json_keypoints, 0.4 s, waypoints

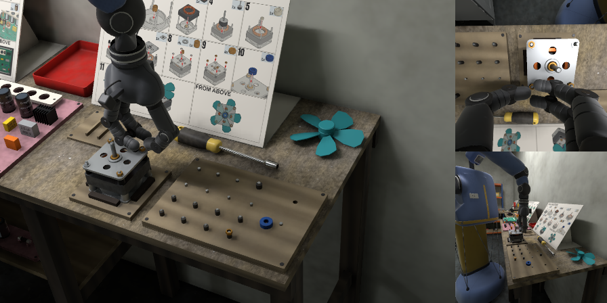R 667 24 64, -1 0 -100, -80 60 0, 0, tips 0 -12 159, 15 13 161, -15 8 159. Camera 787 -917 766, 2 79 -62, 99 -9 -7
{"arm": {"points": [667.5, 24.5, 184.1, 674.6, 17.9, 64.1, 658.5, 30.0, 64.1], "thumb": [0.0, -11.8, 159.2], "index": [15.2, 13.1, 161.2], "middle": [-15.2, 8.4, 159.3]}}

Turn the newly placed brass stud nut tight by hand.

{"arm": {"points": [669.1, 18.8, 183.8, 670.1, 8.0, 63.9, 667.8, 27.9, 63.7], "thumb": [0.0, -4.7, 154.7], "index": [15.2, 4.3, 157.2], "middle": [-15.2, 4.4, 157.7]}}
